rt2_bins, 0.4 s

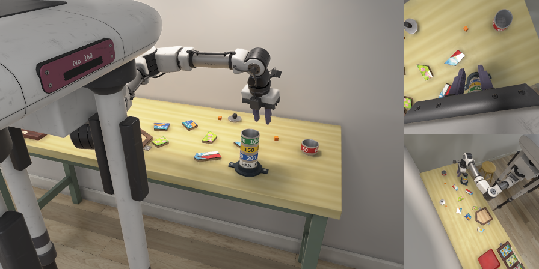R 676 -320 157, 30 -8 -95, -23 -97 1, 30. Base. Camera -331 -491 663, 81 31 -49, 35 -94 -1

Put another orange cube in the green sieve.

0 171 115 106 128 128 180 186 128 128 128
